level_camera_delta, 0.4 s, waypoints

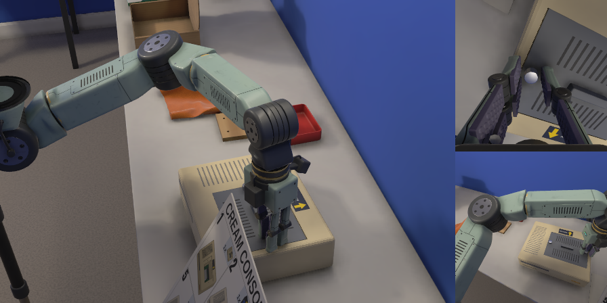R 45 826 847, 0 100 0, -62 0 78, 23. Camera 1706, -2 60 80, 100 4 0

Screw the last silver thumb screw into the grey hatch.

R499500500500416500485
